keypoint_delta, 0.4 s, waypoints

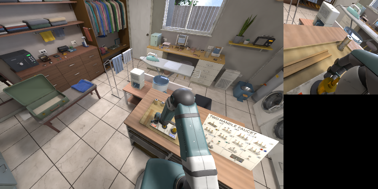R 143 863 484, -14 99 2, 11 0 99, 26, tips 11 27 124, 24 65 124, 7 69 125. Base. Camera 941, 0 72 70, 100 0 0

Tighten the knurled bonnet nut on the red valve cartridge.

R521505490459491534469491502t510522494i498493498m499487496 B500500500
